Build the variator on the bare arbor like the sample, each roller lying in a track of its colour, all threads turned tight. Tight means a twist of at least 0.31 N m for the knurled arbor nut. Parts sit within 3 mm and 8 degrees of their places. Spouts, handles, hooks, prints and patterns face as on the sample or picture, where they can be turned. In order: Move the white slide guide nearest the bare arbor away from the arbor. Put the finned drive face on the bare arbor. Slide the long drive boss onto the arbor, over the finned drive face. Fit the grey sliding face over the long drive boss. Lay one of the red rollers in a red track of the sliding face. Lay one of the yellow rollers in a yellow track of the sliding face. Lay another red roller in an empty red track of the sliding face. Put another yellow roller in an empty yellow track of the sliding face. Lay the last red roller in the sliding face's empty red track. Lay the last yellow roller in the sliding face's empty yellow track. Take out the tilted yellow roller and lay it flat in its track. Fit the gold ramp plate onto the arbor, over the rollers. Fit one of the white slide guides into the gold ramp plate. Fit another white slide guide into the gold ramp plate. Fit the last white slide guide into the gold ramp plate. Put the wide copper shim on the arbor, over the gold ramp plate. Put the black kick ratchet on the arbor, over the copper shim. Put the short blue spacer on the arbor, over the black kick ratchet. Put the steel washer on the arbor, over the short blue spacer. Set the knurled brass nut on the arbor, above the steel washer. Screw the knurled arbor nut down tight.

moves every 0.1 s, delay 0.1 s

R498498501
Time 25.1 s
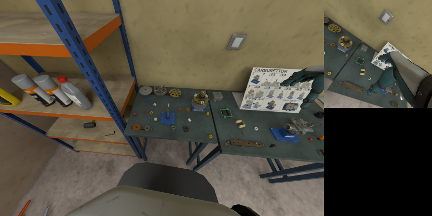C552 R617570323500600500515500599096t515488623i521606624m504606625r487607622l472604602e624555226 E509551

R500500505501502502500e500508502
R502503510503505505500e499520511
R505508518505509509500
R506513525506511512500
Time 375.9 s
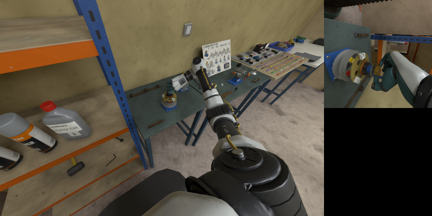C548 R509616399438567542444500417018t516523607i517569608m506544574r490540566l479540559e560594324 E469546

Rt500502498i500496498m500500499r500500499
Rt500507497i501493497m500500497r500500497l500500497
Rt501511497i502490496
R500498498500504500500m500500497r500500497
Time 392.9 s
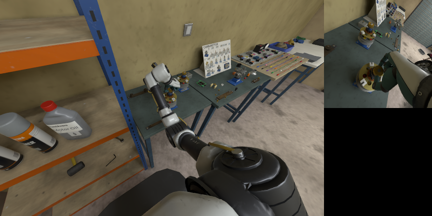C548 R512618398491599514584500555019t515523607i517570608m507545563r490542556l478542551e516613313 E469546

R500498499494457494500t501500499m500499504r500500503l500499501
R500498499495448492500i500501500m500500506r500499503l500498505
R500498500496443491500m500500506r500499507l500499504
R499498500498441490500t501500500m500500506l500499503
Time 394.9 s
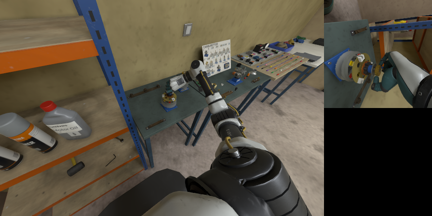C548 R510617400449571549431501428022t516521607i517573608m507543574r490540566l479539559e564596320 E469546

R499498498502491502500
hold
hold
hold
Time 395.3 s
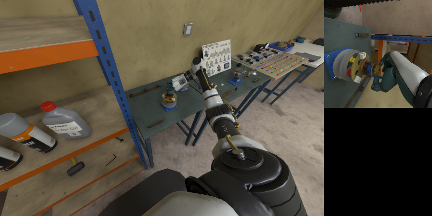C548 R510616399438566542445501417022t516521607i517573608m507543574r490540566l479539559e560594324 E469546

R499498498499500499500t501505500i500495500
hold
R499498499499500499500i501495500
Rt500500499i500498499
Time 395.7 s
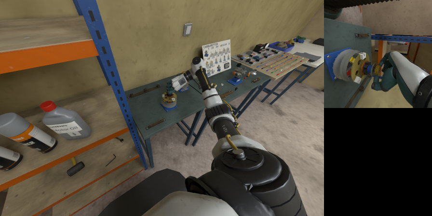C548 R509616399439567541445500417018t517524607i517570608m507543574r490540566l479539559e559594324 E469546

Rt500504498i501494497m500500498r500500498l500501499
R500498498500501499500t500509497i501491496m500500497r500500497l500500497
R500498498500506499500t501510497i502490496m500500497l501500497
R500498498498513498500t501511497i502489496m500500497r500500497l501501497
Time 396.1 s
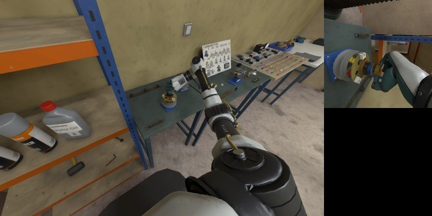C548 R509617400439568541444500417016t517524606i517568607m507543572r490540564l479539558e559594324 E469546

R500498498495525495500m500500497r500500497l501501498
R500498498491536491500m500500497l500500498
R500498498488544490500t502511496m500500497r500500497l500500498
R500498498486548492500
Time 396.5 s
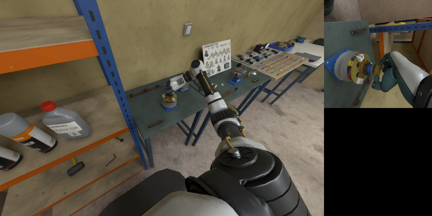C548 R510617400457574551424500435016t516525607i517568607m507543568r490540561l479540555e566597319 E469546

R499498499484549495500m500500497r500501497l500501498
R499498499483551497500
R500498499482552500500
R500498499482554502500m500501498r500501498l500501499
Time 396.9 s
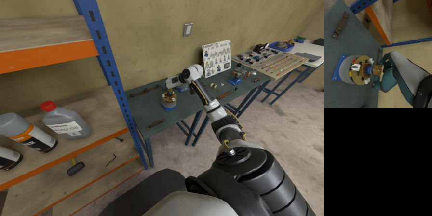C548 R511617400496587549400500492016t516525607i517568607m507543565r490541558l479541552e566604314 E469546

R500498499482555506500
R500498498483554508500
R500498498486554511500m500501499r499501499l500501499
R500499498489554512500
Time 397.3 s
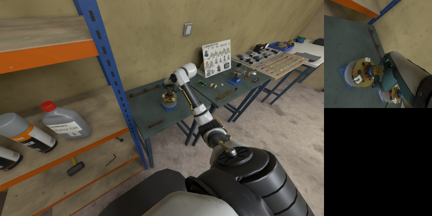C548 R513618399515596522418500558016t516525607i517568607m507544563r490542556l478541551e553611314 E469546

R500499497493554512500
R499499497495554511500
R499498497497555510500
R498498497499554509500
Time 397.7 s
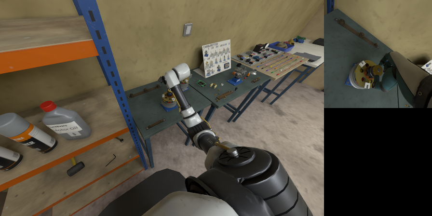C548 R513618399507600502475500597016t516525606i517568607m507545562r490542556l478542551e540614313 E469546

R498498497501554509500
R497498498503555509500
R497498498505552508500
R497498498506548507500
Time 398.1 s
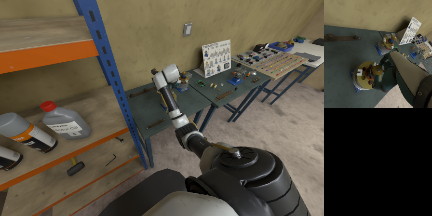C548 R513618398495600502543500590016t515525607i517568608m507545562r490542556l478542551e525615312 E469546

R497498499505538505500
R498498500503527503500
R498498500502515501500
hold
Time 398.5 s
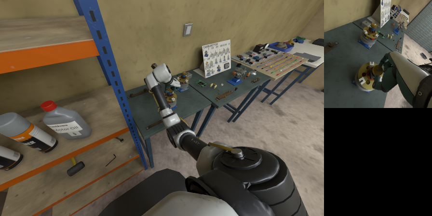C548 R512618398491599512582500557016t515525607i517568608m507545562r490542556l478542551e516613313 E469546

hold
R498498501501500501500t504510496i501490496r500501500
R498498501501499501500t502504499i501495499
R498498501499494500500t500499500i500501500r500499500
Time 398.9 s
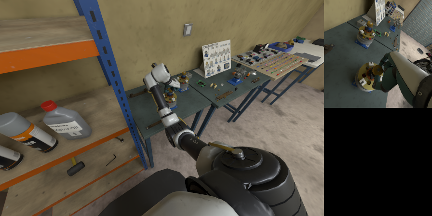C548 R512618398491599514585500552016t515525606i517568608m507545562r490542556l478542551e516613313 E469546

R499498501497486498500t500497500i500503500r500499500
R499498500495472496500t500496501i500504500
R500498500494459494500t500497500
R500498499494449492500t500499500m500500501r500500501l500499501
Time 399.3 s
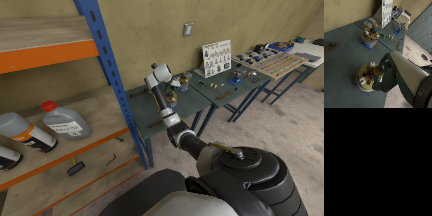C548 R512618398491599510575500566021t515522607i517571608m507545562r490542556l478542551e518613313 E469546

R500497499496444491500t501500499m500499505r500499502l500498503
R499498499498442490500m500498507r500499506l501498505
R499498500499441489500m500498508r500499505l501497504
R499498500501441489500t501500500m500500506l501499505
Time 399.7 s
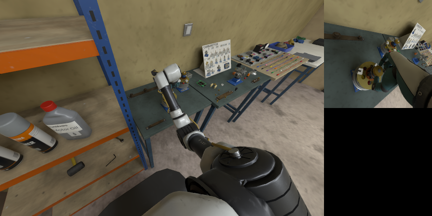C548 R512618398501600500515500599022t515521606i517572608m507544567r490541558l478540553e531615313 E469546

R499498499504440489500m500501504r500500502l501499504
R499497498508441488500m500501503r500500502l500501503
R498498498512441487500r500500502l500500502
R498498498516441488500r500500502
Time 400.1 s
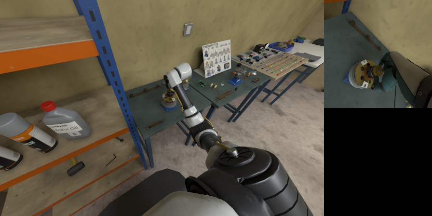C548 R513618399514598510442500581022t516521606i517572608m507544573r490541563l479539559e546613314 E469546

R499498498518441491500r500500502
R500498498519444495500r500500502
R500498498519447498500
R500499498518449501500
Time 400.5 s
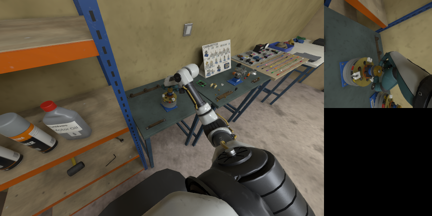C548 R512617400508591541402500518022t516521606i517572608m507544574r490540565l478539560e561607313 E469546

R500498499517450504500
R501498499516450507500
R501498499515451510500
R500498499513455511500
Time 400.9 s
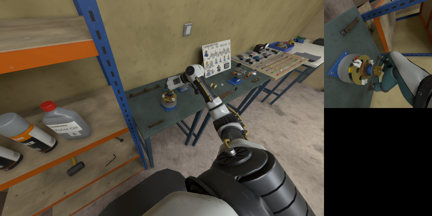C548 R510617400473579555411501454022t516521606i517572608m507544574r490540566l478539560e569599316 E469546

R499497499509465509500
R498497498505478506500
R499498498502489502500
hold
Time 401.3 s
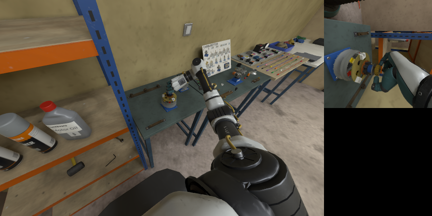C548 R509616400440567543442500419022t516521606i517572608m507544574r490540566l478539560e561594323 E469546

R500498498
hold
Rt501504500i500496500
Rt501505500i500495500
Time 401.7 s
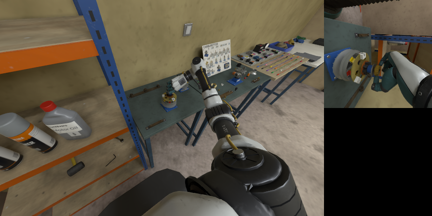C548 R509616399438567541445500417022t516521606i517572608m507544574r490540566l478539560e559594324 E469546

R500498498499500499500i500495500
R500498498t500498500
Rt500502499i501496498m500500499r500500499l501500499
Rt500507497i501493496m500500497r500500497l501500497
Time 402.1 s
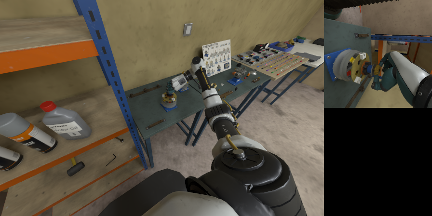C548 R509617399439568541445500417018t517523607i517569608m507544574r490540566l478539560e559594324 E469546

R500498499500501499500t501511496i502490495
R500498499500505499500t501510497m500500497r500500497l501500497
R500498498499511498500t501511497i502489496m500500497r500500497l501500497
R500498498496522495500m500500497
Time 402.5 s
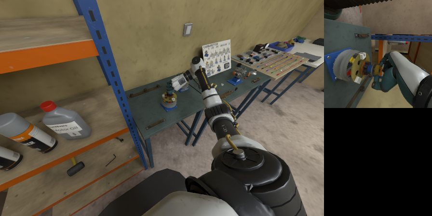C548 R509617400440568542443500418016t517525606i517568607m507544571r490540563l479539557e559594324 E469546

R500498498492534492500m500500497r500500497l500500498
R500498498488543491500m500500497r500500497l500500498
R500499498486547492500
R499499499484549494500m500500497r500501498l500501498
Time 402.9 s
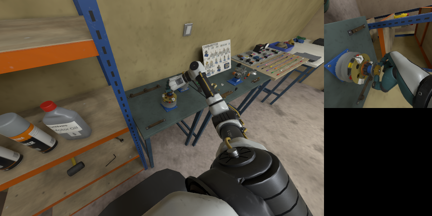C548 R510617400465577554416501445016t516525607i517568608m507544567r490540559l479539554e568598317 E469546

R499499499483550496500
R500499499482552499500m500500497r500501498
R500499499482553502500
R500499499482554505500t503510496m500501498r499501499l500501499
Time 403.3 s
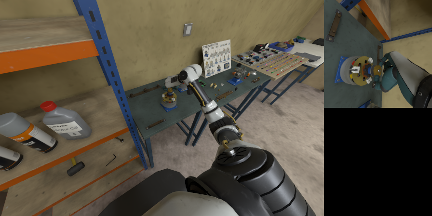C548 R512617400503589545400500506016t516525607i517568608m507544564r490541557l479540552e564605314 E469546

R501499498483554508500
R501499498485554510500
R501500497488554511500r500502499l500501500
R500500497491554512500
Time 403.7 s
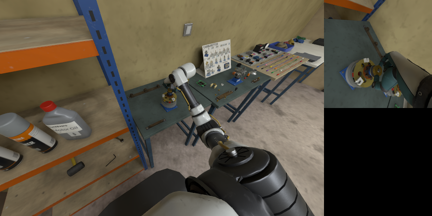C548 R513617399515597517427499569016t517525607i517568608m507545562r490542556l478541551e550611314 E469546

R500500497494555511500
R499500497497555510500
R499500497499555509500
R499500497501554510500
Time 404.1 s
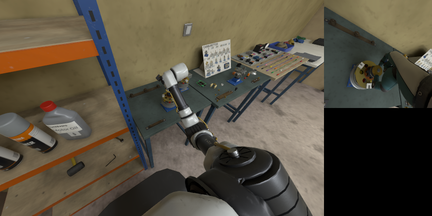C548 R513618398505600501488500599016t517525607i517568608m507545562r490543556l478542551e537615313 E469546

R498500497502554510500
R498500497504553509500
R498500497504550507500
R497500498504541505500
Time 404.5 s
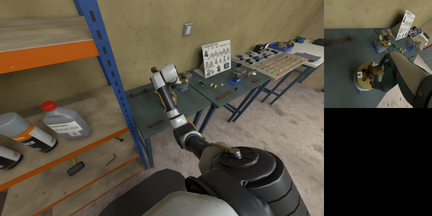C548 R513618398493600505555500584016t517525607i517568608m507545562r490543556l478542551e523615312 E469546

R498500499503529503500
R498500499502517501500
hold
hold
